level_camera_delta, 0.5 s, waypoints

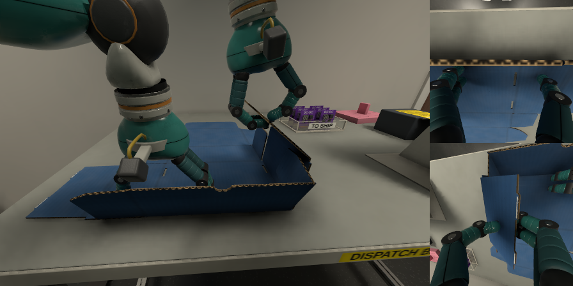R 90 90 271, 25 97 1, -97 26 -6, 2, tips 0 -10 126, 12 8 132, -12 8 131. L -79 197 214, 1 99 11, -100 1 0, 126, tips 0 72 145, 12 -71 146, -12 -70 147. Base. Head 0 25. Camera 1065, 0 42 91, 100 0 0

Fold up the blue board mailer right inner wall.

R501486502500500503507t500496500i500504500m500504500 L490424491498503501464t500484500i500523501m500521500 E500500
